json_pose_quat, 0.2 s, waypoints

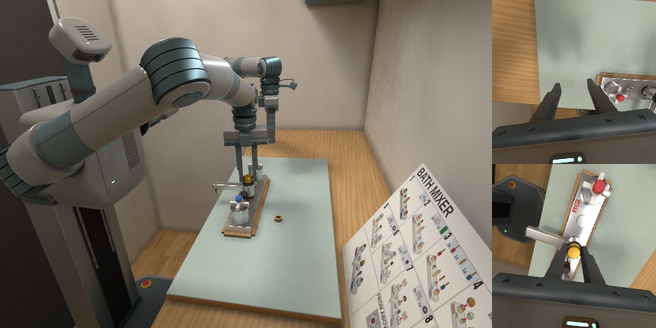R 489 112 120, 0 -1 -100, 97 23 0, 31. L 518 373 164, 0 0 -100, 26 -97 0, 60. Base. Camera 713 -698 556, -25 87 -42, 97 25 -5
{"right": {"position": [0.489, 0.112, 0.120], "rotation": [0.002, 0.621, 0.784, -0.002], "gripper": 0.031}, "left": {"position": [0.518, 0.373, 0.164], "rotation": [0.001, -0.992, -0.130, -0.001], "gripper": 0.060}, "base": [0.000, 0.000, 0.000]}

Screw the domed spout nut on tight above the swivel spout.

{"right": {"position": [0.489, 0.112, 0.121], "gripper": 0.046}}
